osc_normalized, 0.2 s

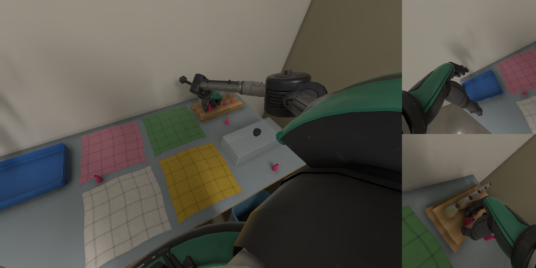R 565 -457 41, -1 -1 -100, 27 -96 0, 30, tips 15 24 125, 24 69 126, 6 69 125, -10 40 65, -22 40 59. L 546 241 376, 0 0 -100, -100 0 0, 96, tips 15 12 123, 21 -106 124, 4 -106 125, -13 -107 122, -28 -104 102. Base. Head -36 49. Camera 77 -46 591, 51 -38 -77, -58 -81 2

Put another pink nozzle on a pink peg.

[0.001, 0.000, 0.046, 0.000, 0.000, 0.000, 0.37, 0.000, 0.000, 0.000, 0.000, 0.000, 0.000, 0.000, 0.000, 0.000, 0.000, 0.000, 0.000, 0.005, -0.007, 0.008, 0.000, 0.000, 0.000, 0.000, 0.000, 0.000, -1.00, 0.000, 0.000, 0.000, 0.000, 0.000, 0.000, 0.000, 0.000, 0.000, 0.000, 0.000, 0.000, 0.000, 0.000, 0.000, 0.000, 0.000, 0.000, 0.000, 0.000]
